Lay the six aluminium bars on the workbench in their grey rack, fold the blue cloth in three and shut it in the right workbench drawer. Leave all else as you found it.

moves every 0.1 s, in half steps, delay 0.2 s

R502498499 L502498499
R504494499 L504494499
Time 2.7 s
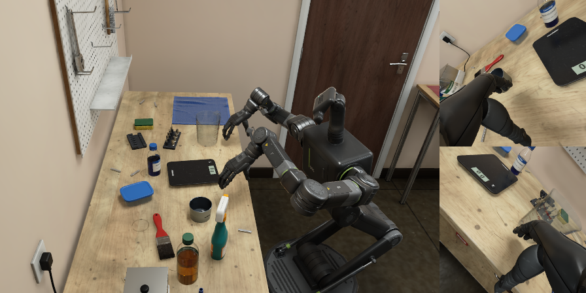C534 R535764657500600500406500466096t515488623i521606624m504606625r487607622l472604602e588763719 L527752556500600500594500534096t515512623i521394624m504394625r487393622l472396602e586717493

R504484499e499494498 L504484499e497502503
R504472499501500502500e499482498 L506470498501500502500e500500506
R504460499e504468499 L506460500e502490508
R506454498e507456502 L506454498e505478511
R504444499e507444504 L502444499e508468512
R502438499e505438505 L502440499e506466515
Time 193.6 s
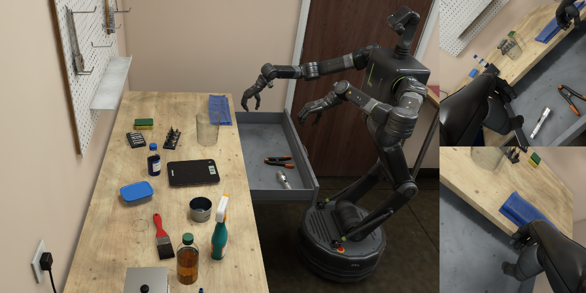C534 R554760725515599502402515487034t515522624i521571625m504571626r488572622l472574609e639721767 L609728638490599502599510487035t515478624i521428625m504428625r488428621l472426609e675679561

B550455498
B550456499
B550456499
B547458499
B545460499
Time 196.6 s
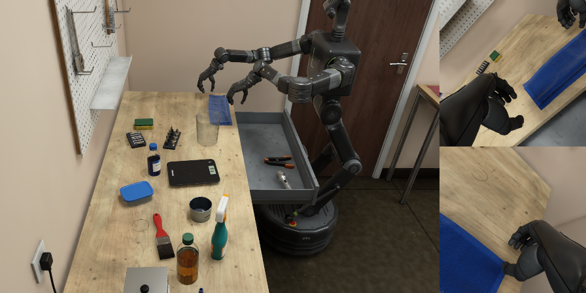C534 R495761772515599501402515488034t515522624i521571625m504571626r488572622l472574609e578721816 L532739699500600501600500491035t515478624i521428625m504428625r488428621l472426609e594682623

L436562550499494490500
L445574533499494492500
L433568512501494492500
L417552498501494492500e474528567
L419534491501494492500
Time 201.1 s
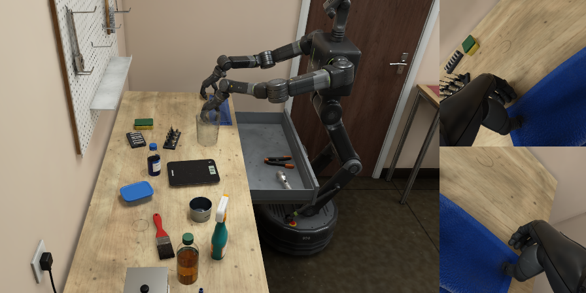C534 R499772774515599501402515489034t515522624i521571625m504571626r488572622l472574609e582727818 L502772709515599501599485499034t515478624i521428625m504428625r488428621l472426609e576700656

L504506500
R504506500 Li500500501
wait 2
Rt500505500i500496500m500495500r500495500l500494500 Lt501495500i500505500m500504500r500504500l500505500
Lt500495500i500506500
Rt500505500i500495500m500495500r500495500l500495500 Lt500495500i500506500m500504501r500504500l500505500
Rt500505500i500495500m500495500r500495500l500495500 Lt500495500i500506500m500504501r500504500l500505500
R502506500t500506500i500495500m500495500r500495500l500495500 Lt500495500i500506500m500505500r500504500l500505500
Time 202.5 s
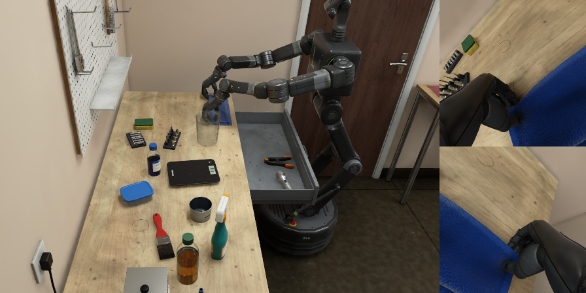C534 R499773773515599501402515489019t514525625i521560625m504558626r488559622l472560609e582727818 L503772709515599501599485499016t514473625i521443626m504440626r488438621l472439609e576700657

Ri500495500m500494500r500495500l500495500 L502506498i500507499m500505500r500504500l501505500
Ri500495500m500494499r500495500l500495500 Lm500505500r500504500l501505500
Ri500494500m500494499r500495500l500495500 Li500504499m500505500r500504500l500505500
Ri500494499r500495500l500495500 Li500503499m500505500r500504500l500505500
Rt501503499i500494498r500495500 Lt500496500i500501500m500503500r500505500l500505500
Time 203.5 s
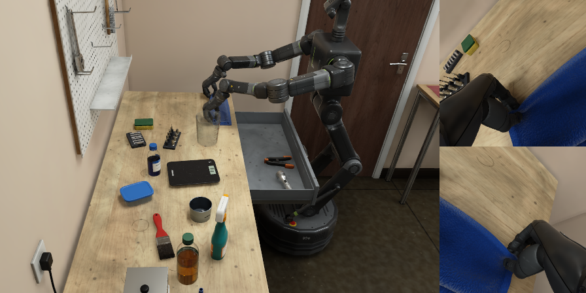C534 R499772773515599501402515489003t515530624i521548625m504547625r488547622l472549609e582727818 L503772709515599501599485499003t514471625i519455624m504451625r488452622l472451609e576700656

Ri502485494m502492496 Lt503469487m500507496
Lt503468487
Rt504531488i500484493m501491496
Rt503532487 Lm501506497
R504502500i498485493 L502504498t503468487m502506497
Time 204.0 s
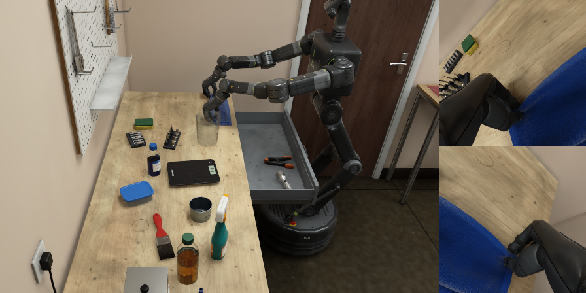C534 R499772773515599501402515489001t516531625i521547625m506548626r488547622l472549609e582727818 L502772709515599501599485499000t515470625i521454624m503454624r488453621l472452609e576700657

R508490499 L506490499
R512474501 L512472499
R520450502498502500500 L522450500
R528430503 L530430499
R539418504 L540420500
R546416502 L548418500e507452467
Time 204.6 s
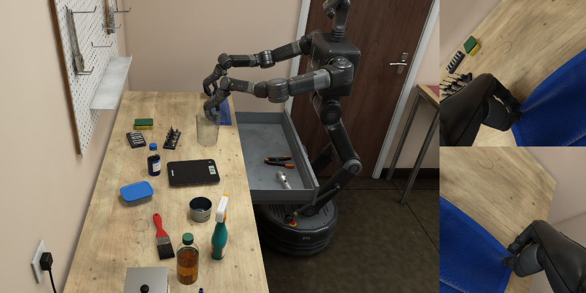C534 R501768773515599501402515489001t515531625i520547625m505547626r488547622l472549609e583726820 L504768709515599501599485499000t516469625i521454624m506454624r488453621l472452609e577698653

R554422497 L556422497
R561432490 L561430490
R570448479 L570450477
R577462467 L577466465
R580478454 L582480454
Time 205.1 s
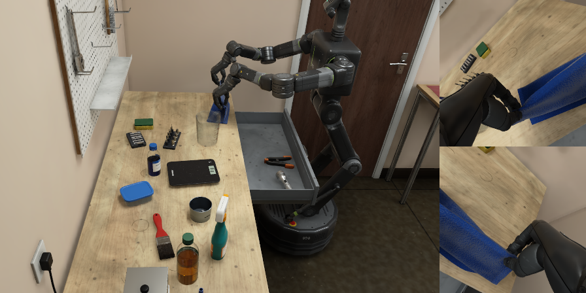C534 R513749773515599500402514490001t515531625i520547625m505547626r488547622l472549609e584723827 L516749708514599501599486499000t516469625i521454624m506454624r488453621l472452609e580687643

R582488450e502508496 L584488450e544488434
R582492448500498500500e501512490 L582492450
R580494451 L580494453
R578494451 L580494453
R574494453e492504481 L576494455
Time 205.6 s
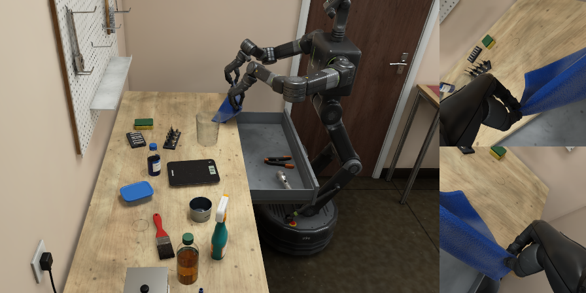C534 R532744763514599500402514490001t515531625i520547625m505547626r488547622l472549609e586725828 L536744698514599501599486499000t516469625i521454624m506454624r488453621l472452609e590684627

R565494460e487488489 L567496462
R553494469e484480495 L553496469
R533496483e490486497 L533496483
hold
L502498502500498500500
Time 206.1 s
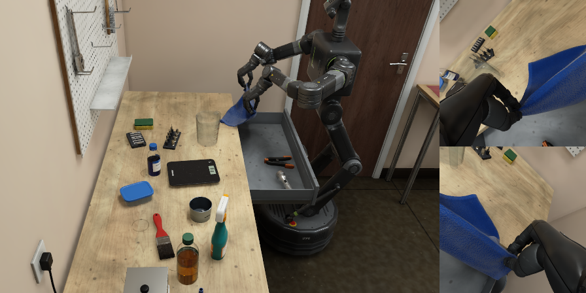C534 R550743752514599500402514489001t515531625i520547625m505547626r488547622l472549609e584725824 L554743687514599501599486499000t516469625i521454624m506454624r488453621l472452609e604683614

hold
hold
hold
hold
R502498502
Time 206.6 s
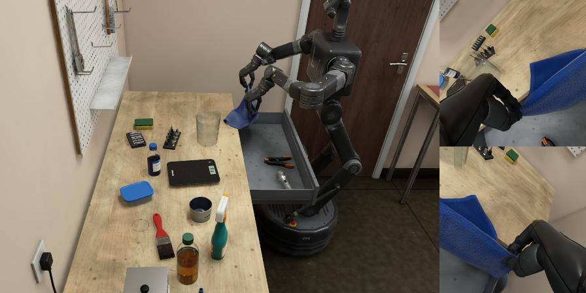C534 R550743751515599500402515489001t515531625i520547625m505547626r488547622l472549609e584724824 L554743687515599501599485500000t515469625i521454624m506454624r488453621l472452609e604683614

R502498504
hold
hold
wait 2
R491502513500498500500e499486516 L493500511
R478504524e501472532 L484502522
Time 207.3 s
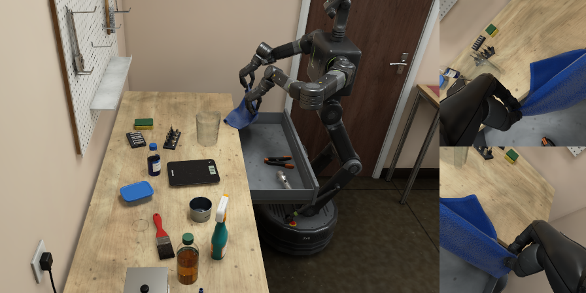C534 R550743752515599500402515489001t515531625i520547625m505547626r488547622l472549609e584724824 L554743687514599501599486500000t516469625i521454624m506454624r488453621l472452609e604683614

R465506537500498500500e506472540 L473504535
R458506546500496500500 L468506543498498500500
R456512548 L464510547
R452514549500496498500 L462510548500498498500
R454516542502496498500 L462514542500496498500
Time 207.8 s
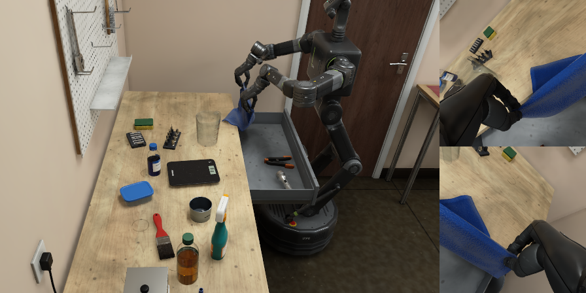C534 R542745760515599501402515487001t515531625i520548625m505547626r488547622l472549609e586720833 L547745695515599501599485501000t515469625i521454624m506454624r488453621l472452609e595685621

R453518538502496496500 L463518538500496496500e462506546
R455522532501496494500 L465522535502496496500e464506547
R455526530499494494500e502508498 L465524533501494494500
R454530528499494494500e499514492 L467528529501494494500
R456526524501496494500 L466526525501496494500
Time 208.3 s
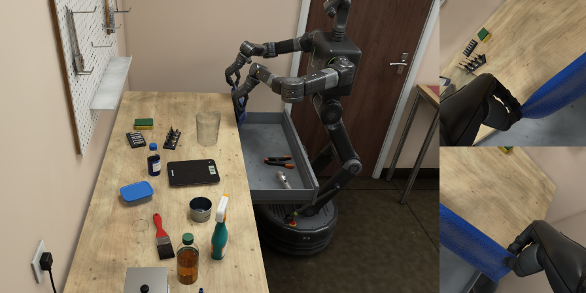C534 R531750769519598503403519483001t515531625i520547625m505547626r488547622l472549609e587718836 L538749704518598502598482504000t515469625i521454624m506454624r488453621l472452609e587686631

R460524520501496494500 L468526521501496494500
R461524516501496492500 L470526519501496492500
R465526513501496492500 L471526515501496492500
R465526511501496490500 L473526513501496492500
R467526509503496492500 L473528513501496492500
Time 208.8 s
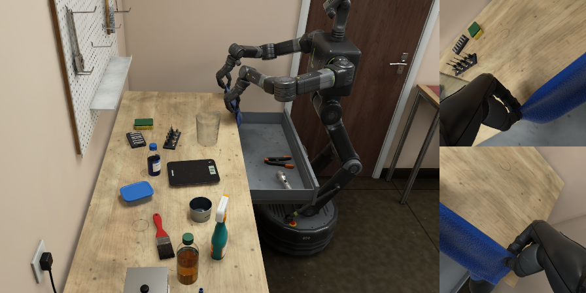C534 R520757774526597504406526480001t515531625i520547625m505547626r488547622l472549609e586720833 L530756710525597503596475508000t515469625i521454624m506454624r488453621l472452609e581690641

R467524507503496492500 L475528510501496490500
R470522507501496494500 L477524508501496492500
R476518506501498494500 L483518508501496494500
R480516506502498496500 L485516507502496496500
R480516504502498496500 L486516505502498496500
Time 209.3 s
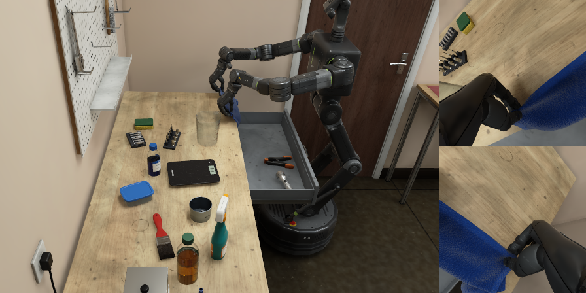C534 R512764777533594506409533477001t515531625i520547625m505547626r488547622l472549609e582719826 L523764713533594505594467511000t515469625i521454624m506454624r488453621l472452609e578694649

R480516504502498496500 L486518505502498496500
R480516504502498496500 L486518505502498496500
R480516504502498496500 L486518505502498496500
R482516504500498496500 L488516505502498496500
R490508501500498498500 L494510503
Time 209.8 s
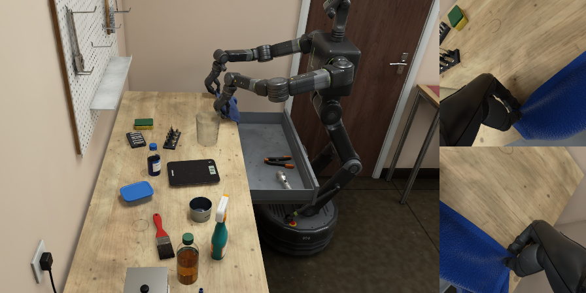C534 R506768778537593508411538476001t515531625i520547625m505547626r488547622l472549609e578718821 L520768715537593507592463512000t515469625i521454624m506454624r488453621l472452609e576698655

hold
L502498498
hold
hold
hold
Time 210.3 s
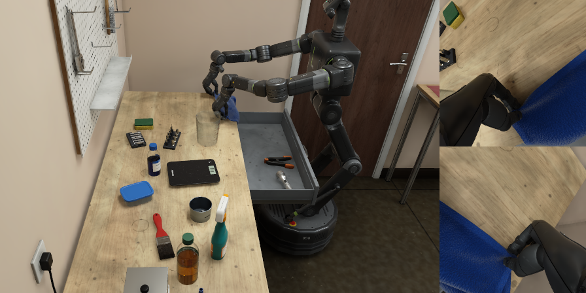C534 R504770779538592508411539475001t515531625i520547625m505547626r488547622l472549609e577718818 L518770715538592508591461513000t515469625i521454624m506454624r488453621l472452609e576699657

hold
R502498498 L500498498
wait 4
R496496498500502502500 L492496497500502502500
R490494497498504504500 L478496496498504504500
R484494495499506508500 L467494493499506506500e496496518
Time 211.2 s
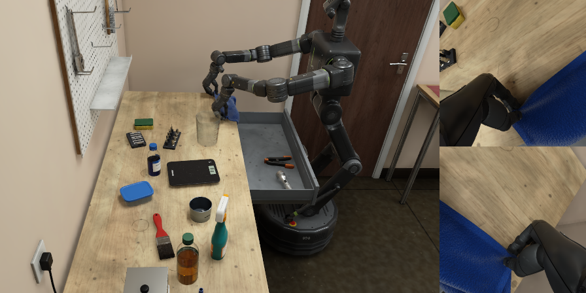C534 R504770779538592508411539475001t515531625i520547625m505547626r488547622l472549609e577718817 L518770715538592508591461513000t515469625i521454624m506454624r488453621l472452609e576699658

R480494496499508510500 L463494493499506508500e494494521
R478496498499508510500 L459494494499508510500e496498520
R478496498499508510500 L461498494499508510500e494500523
R480496496499508508500 L465496493499506510500e496502520
R484496495499506508500 L473498492499504508500
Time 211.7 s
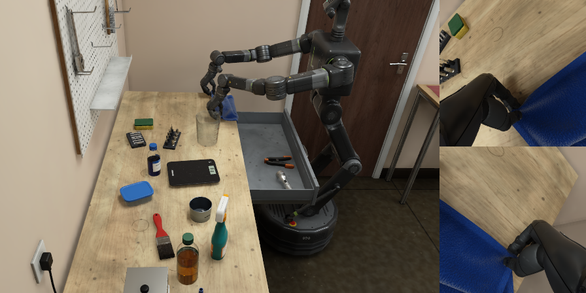C534 R499770778533594506408533479001t515531625i520547625m505547626r488547622l472549609e576717816 L509770714533594505594466509000t515469625i521454624m506454624r488453621l472452609e575699661

R486498495499504508500 L475498494499504508500
R486500495499504508500 L478500496499504506500
R488500497501504506500 L478500496501504506500
R486498497501506506500 L478500496501504506500
R488498497501504506500 L478500496499504508500
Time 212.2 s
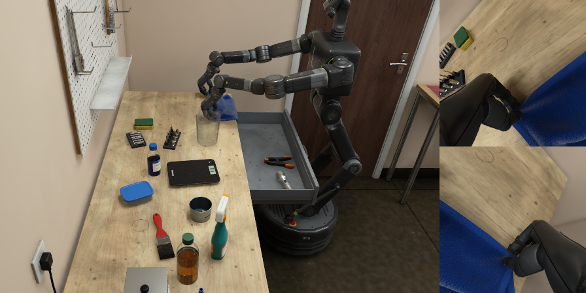C534 R494770777526596503405527483001t515531625i520547625m505547626r488547622l472549609e575717814 L501770713527596503596473505000t515469625i521454624m506454624r488453621l472452609e574699665

R488498495499504506500 L478500496499504508500
R488500497499504506500 L477500494499504506500
R488500497499504506500 L480500496501504506500
L488498497
hold
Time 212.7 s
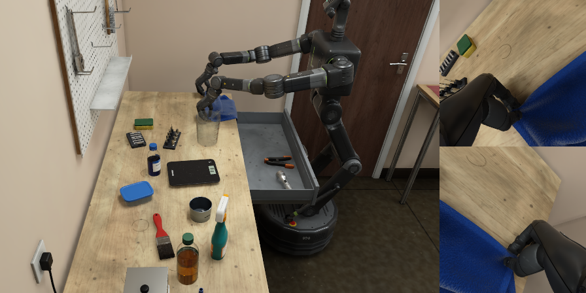C534 R490771777522598501403522487001t515531625i520547625m505547626r488547622l472549609e575717812 L495771712522598501598478501000t516469625i521454624m506454624r488453621l472452609e574701670

hold
hold
hold
hold
hold
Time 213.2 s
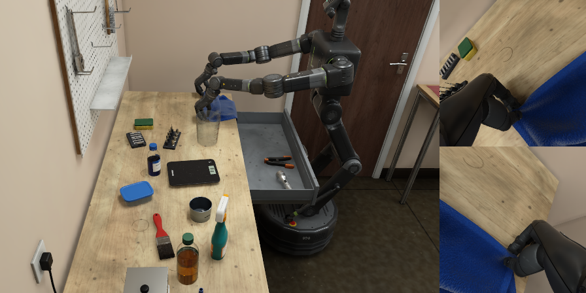C534 R489771776520598501403520488001t515531625i520547625m505547626r488547622l472549609e575717812 L493771711520598501598480500000t516469625i521454624m506454624r488453621l472452609e574701671

L504498500
hold
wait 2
R500496498t503529489i499487494m499494496r500502500l500501500
R498496498t501515495i500500499m499505498r499508500l498509501
R496494498t500499499i501515502m499516501r499518500l499516501
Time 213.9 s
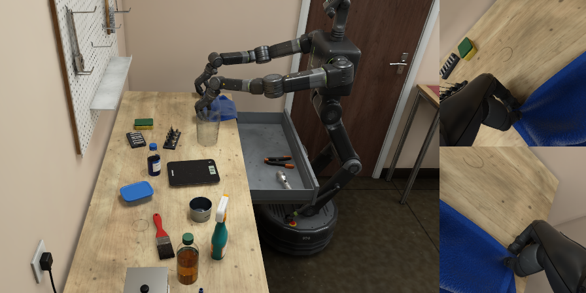C534 R489771776520598501403520488001t515531625i520547625m505547626r488547622l472549609e575717812 L493771712520598501598480500000t516469625i521454624m506454624r488453621l472452609e574701671

R496492498t500493500i500518501m500519500r500520500l500517500
R496490498t500489501i500520500m500516500r501514500
R496490498t500492501i500510499m500508499l501507499
R498488498t500497500i500503499m500502500r500502500
R500482498i500498500
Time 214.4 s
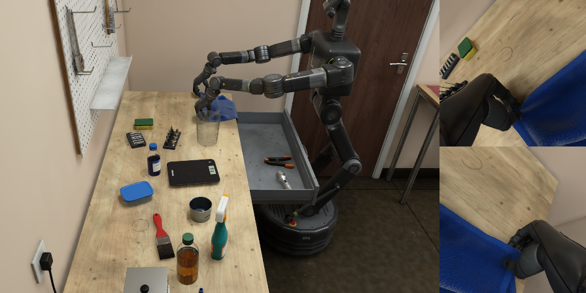C534 R487770776520598501403520488028t515526624i521569626m504568625r488568622l472568609e574716810 L493771712520598501598480500000t516469625i521454624m506454624r488453621l472452609e574701671

R506468499t500501500
R514458501500502502500i500499500
R536464503501502510500
R561478504500502518500e542526583
R573490507500502524500e556536589
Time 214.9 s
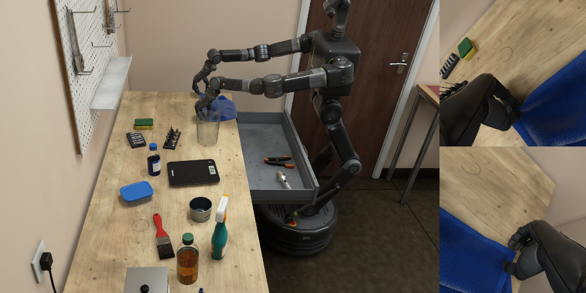C534 R488763776519598501402519489028t515525624i521568626m504569625r487569622l473571609e575715815 L493771712520598501598480500000t516469625i521454624m506454624r488453621l472452609e574701671

R573498507498504526500e559536577
R552502501498502520500e545526550
R526500498499500510500
R506498495500500502500
hold
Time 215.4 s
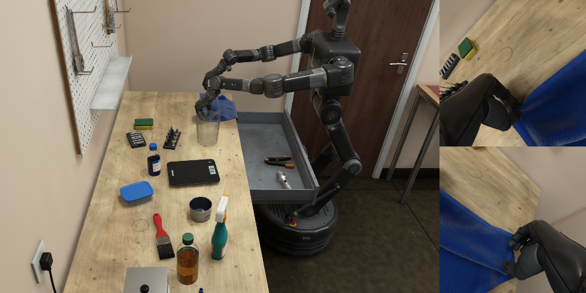C534 R502762778500600500400500490028t515525625i521568625m504569625r487569622l473571609e586722831 L493771712520598501598480500000t516469625i521454624m506454625r488453621l472452609e574701671

R502498498
hold
hold
R504500498
R507516493500498500500
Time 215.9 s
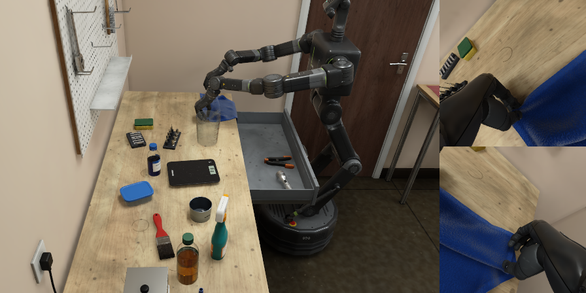C534 R502762778500600500400500491028t515525625i521568625m504569625r487569622l473571609e586722831 L493771712520598501598480500000t516469625i521454624m506454624r488453621l472452609e574701671

R509532491500496500500
R509536491500496500500
R507526493
R506520495
R502516498
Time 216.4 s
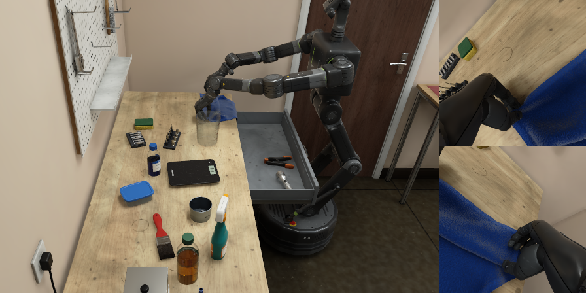C534 R503768777500600500401500489028t515525625i521568625m504569625r487569622l473571609e588724831 L493771712520598501598480500000t516469625i521454624m506454625r488453621l472452609e574701671

R502512500
hold
hold
hold
Rt499499500
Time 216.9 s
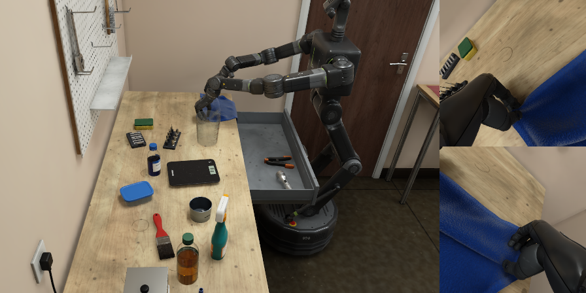C534 R503771776500600500401500489027t515526624i521568625m504568625r487569622l473571609e588726830 L493771712520598501598480500000t516469625i521454624m506454625r488453621l472452609e574701671

hold
R504504500t499498500
hold
R504506500
hold
Rm501501500
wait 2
Rt500504500i500495500m500496500r500495500l500495500
Rt500505500
Ri500495500r500495500l500495500
R504506500t500505500i500495500m500496501r500495500l500495500
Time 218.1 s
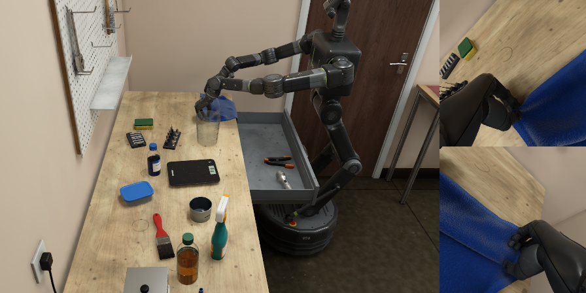C534 R503771776499600500401499489023t515527624i521565626m504566625r487566622l473567609e588726830 L493771712520598501598480500000t516469625i521454624m506454625r488453621l472452609e574701671

Ri500494500m500496501r500495500l500495500
Rt500504500i500494500m500496500r500494500l500495500
Rt500505500i500493500m500495500r500494500l500495500
Rt500505500i500493499m500495500r500494500l500495500
Rt500506500i500492499m500495500r500494500l500495500
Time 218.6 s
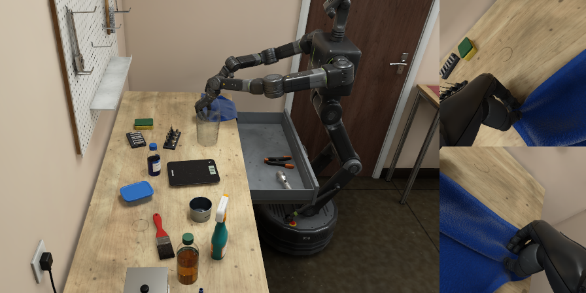C534 R503771776499600500401499489013t515532625i521560626m504560625r487558622l473560609e588726830 L493771712520598501598480500000t516469625i521454624m506454625r488453621l472452609e574701671

Rt500507499i500492499m500495500r500494499l500495500
Rt500508499i500496499m500495500r500494499l500495500
Rt500503499i499498499m500494500r500494499l500495500
Rm500494500r500496500l500496500
Rt500506499i500495499m500498499
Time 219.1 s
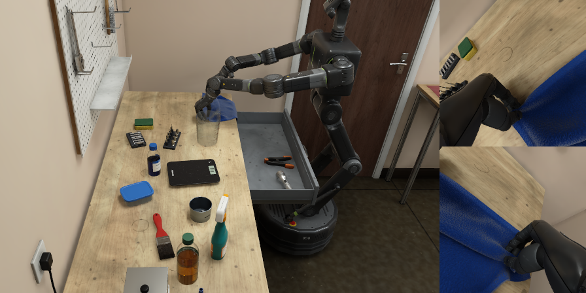C534 R503771776499600500401499489007t515534626i522556627m504555626r487550622l472552609e588726830 L493771712520598501598480500000t516469625i521454624m506454625r488453621l472452609e574701671

Rt501517495i500490497m500497497
R506506499t502528490i499485494m500494496
Rt504534485i498482492m500492495
hold
hold
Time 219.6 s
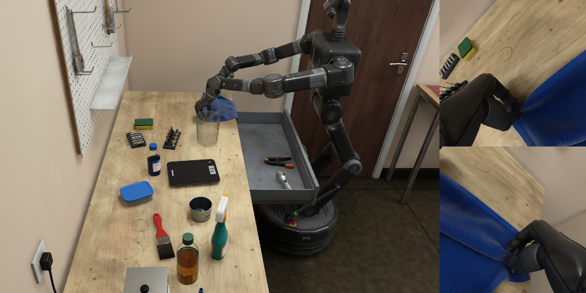C534 R503771776499600500401499488002t514536625i520553626m504553625r487548622l472549609e588726830 L493771712520598501598480500000t516469625i521454624m506454625r488453621l472452609e574701671

R504506502t505531486m501492496
hold
hold
R506496501500500498500 L506482499500502502500
R506484499 L508464501
R508468499502500496500 L512444501498502504500
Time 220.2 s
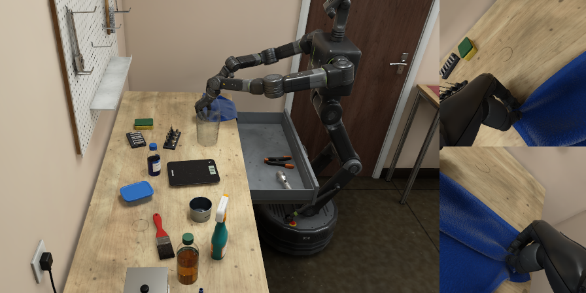C534 R503771776500600500401500488001t513537625i517553626m503553625r487548622l472549609e588726830 L493771712520598501598480500000t516469625i521454624m506454625r488453621l472452609e574701671

R510454497502500496500 L518430502e501458466
R512442497500500496500 L528420501500500504500e500450458
R512436497500500496500 L534414501500500504500
R514432499501500494500 L538412501
R514426499501500494500 L538408501500500502500
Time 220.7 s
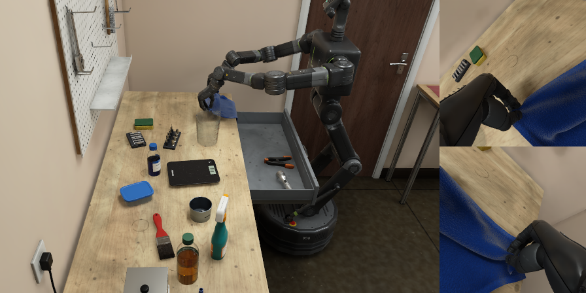C534 R506761776503600500401503488001t513537625i517553626m503553625r487547622l472549609e587722832 L498754712517599501599483500000t516469625i521454624m506454625r488453621l472452609e574691660

R514428499499500494500 L538410501
R516428499499500494500 L538412501500500502500e510452473
R520430500 L540412500e510448477
R522428500502500496500 L542410502500502504500
R524434500 L544414500m499507496
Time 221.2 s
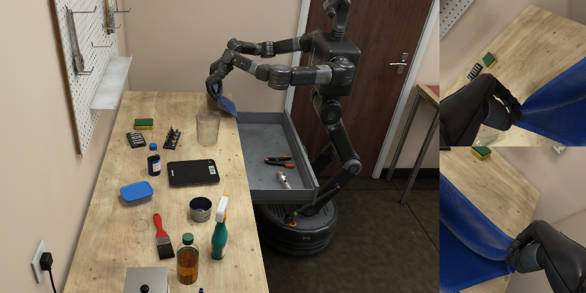C534 R509745776508600500401508488001t513537625i517553626m503553625r487547622l472549609e584716832 L506734713515599501599485500000t516469625i521454624m506454625r488453621l472452609e576682653

R522432500500500498500 L544412502500500504500
R522442500500500498500 L540420500
R520448500 L538428501500500504500
R516458501e492474503 L530442499
R514466499500500498500 L524452500
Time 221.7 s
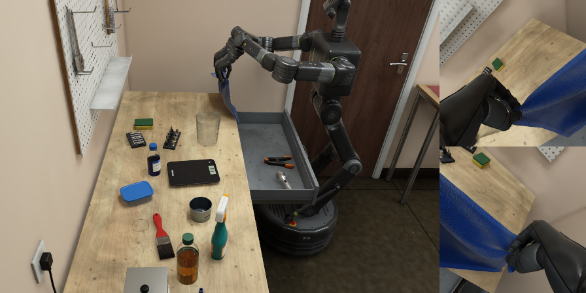C534 R514728776510600501401510488001t513537625i517553626m503553625r487547622l472549609e581709834 L517711713511599501599489499000t516469625i521454624m505454624r488453621l472452609e580669647

R510480499 L516472501500500500500
L508488499
hold
hold
hold
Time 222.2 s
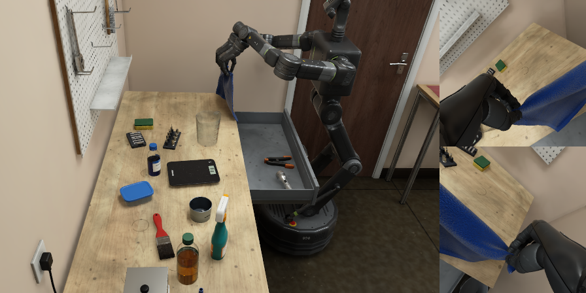C534 R516724776510599500401510488001t513537625i517553626m503553625r487547622l472549609e581706834 L520705714510599501599490499000t516469624i521453624m505454624r488453621l472452609e581666646

R502496498
hold
hold
R502498500
hold
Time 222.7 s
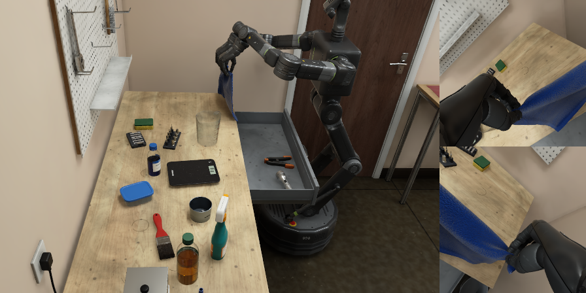C534 R516724776511599500401511488001t513537625i517553626m503553625r487547622l472549609e581706834 L520705714510599501599490499000t516469624i521453624m505454624r488453621l472452609e581666646

hold
hold
hold
hold
hold
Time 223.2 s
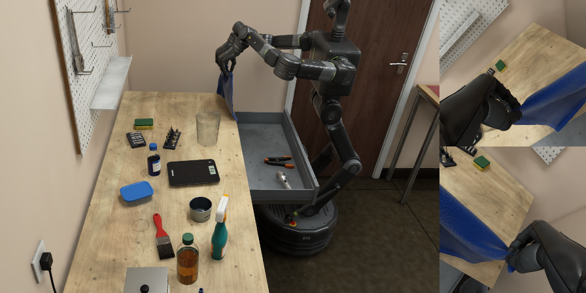C534 R516724776511599500401511488001t513537625i517553626m503553625r487547622l472549609e581706834 L520705714510599501599490499000t516469625i521453624m505454624r488453621l472452609e581666646

hold
hold
hold
hold
hold
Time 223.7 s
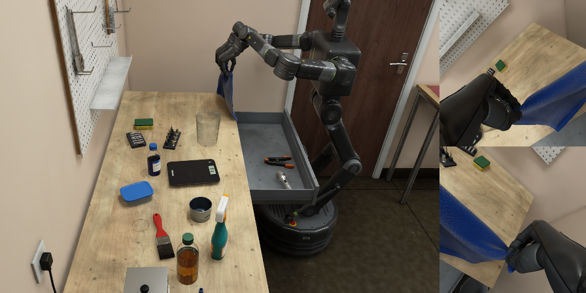C534 R516724776511599500401511488001t513537625i517553626m503553625r487547622l472549609e581706834 L520705714510599501599490499000t516469624i521453624m505454624r488453621l472452609e581666646

hold
R516492495502500496500 L516486495500500498500
R529486491501500494500 L529476489e511482487
R537484489501500492500 L537470489500500496500
R539488490501500492500 L539474488500500496500
R539492492501500490500 L541480492499500494500
R542496494501500490500 L541486492499500494500
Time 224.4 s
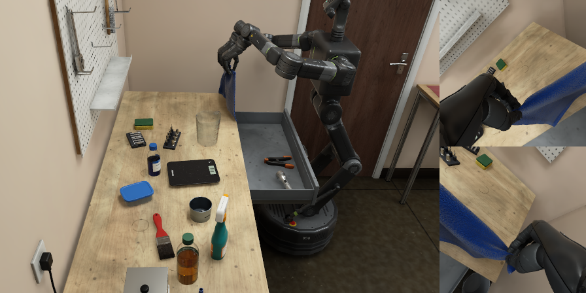C534 R520722775514599501402514488001t513537625i517553626m503553625r487547622l472549609e580706834 L524702712512599500599488499000t516469625i521453624m505454624r488453621l472452609e583663644

R542502496501500490500e505492512 L544494496499500494500
R544508498501500490500e510488521 L546500498502500496500
R544512502501500490500e512490523 L546508500502500496500
R540516502501500490500e512492521 L540514502499500494500
R530522501501500490500e510490517 L530518501499500494500
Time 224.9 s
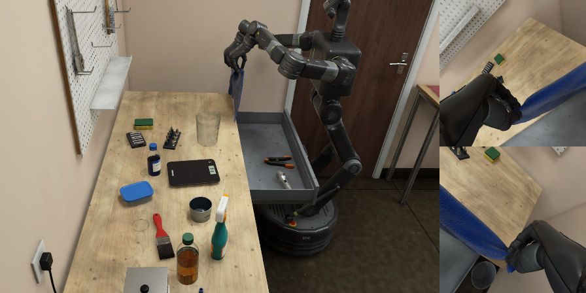C534 R531723774523597502403523489001t513537625i517553625m503553625r487547622l472549609e582704837 L535700711516599501599484499000t516469625i521454624m505455624r488453621l472452609e585662639

R518526500499500490500e507496511 L520522500
R502530502 L504524500
R490530501 L492526499500500502500
R478528498 L476522498501500506500
R470526497 L465520495499500508500
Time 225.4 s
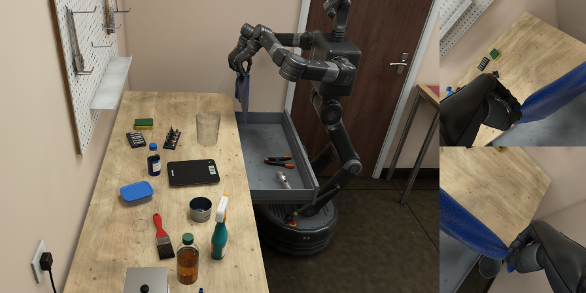C534 R537728775530596502405530489001t513537625i517553625m503553624r487547622l472549609e584703840 L540705712519598501598481500000t516469625i521454624m505455624r488453621l472452609e585664638

R464520497500500502500 L453516494499500510500
R464514497501500506500 L447512497499500510500e493506509
R461508495501500508500 L442506497499500510500
R462504497501500508500 L440504498499500512500
R462502497501500508500 L436504498501500512500
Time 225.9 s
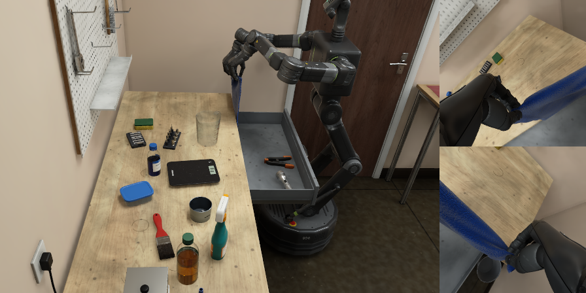C534 R527735774528596502405528488001t513537625i517553625m503553624r487547622l472549609e582706836 L529710711512599500599488500000t516469625i521453624m505455624r488453621l472452609e583667641

R462500497501500506500 L431504496501500512500
R462500497499500506500 L430504498499500512500
R462502497499500508500 L432510498499500512500
R462506497499500508500 L434516500499500514500e486514525
R462510499501500508500e492512481 L438520500499500514500e488514523
